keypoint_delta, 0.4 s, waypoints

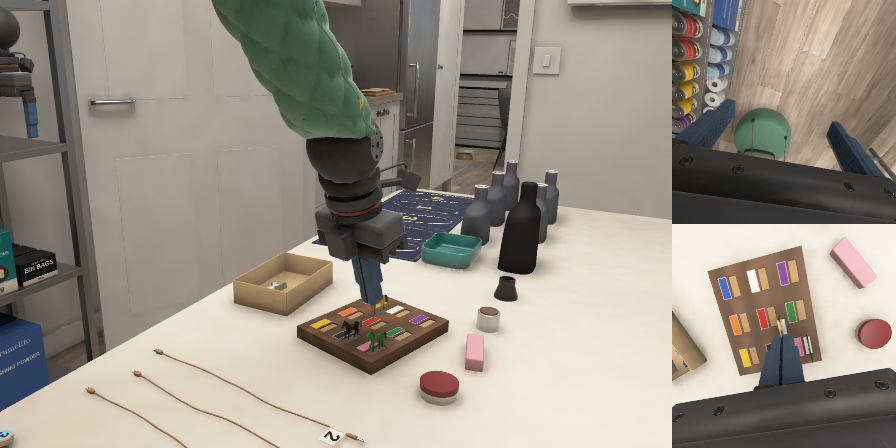R 50 312 712, 19 97 18, 71 -1 -70, 1. L -691 183 1252, 0 100 0, 94 0 -34, 110. Camera 393, 0 29 96, 100 -1 0

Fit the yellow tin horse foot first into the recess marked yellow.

R442508514503500496496501502 L500500500501500500501500500
